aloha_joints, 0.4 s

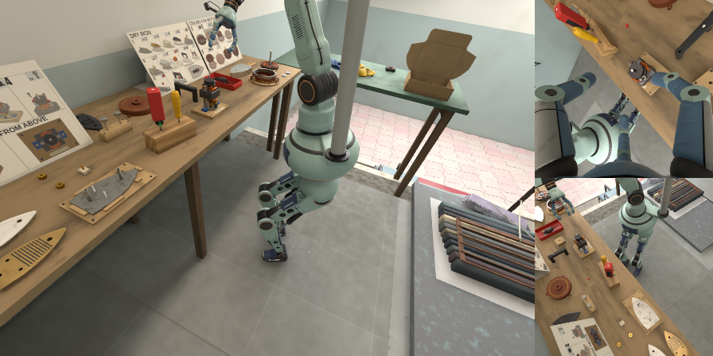R joints 52 17 86 42 92 49, 379 -248 1112, 27 57 -78, -23 -74 -63, 88, tips 0 -52 147, 45 26 147, -45 26 147. Torso joints 219. Base. Camera 193 950 1412, -7 -75 -66, -99 0 10
[0.915, 0.303, 1.506, 0.727, 1.606, 0.851, 0.62, 0.000, -0.052, 0.147, 0.045, 0.026, 0.147, -0.045, 0.026, 0.147, 0.219, 0.000, 0.000, 0.000]

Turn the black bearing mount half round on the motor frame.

[0.606, 0.173, 1.609, 0.356, 1.276, 1.119, 0.63, 0.000, -0.053, 0.146, 0.046, 0.026, 0.147, -0.045, 0.026, 0.147, 0.219, 0.000, 0.000, 0.000]
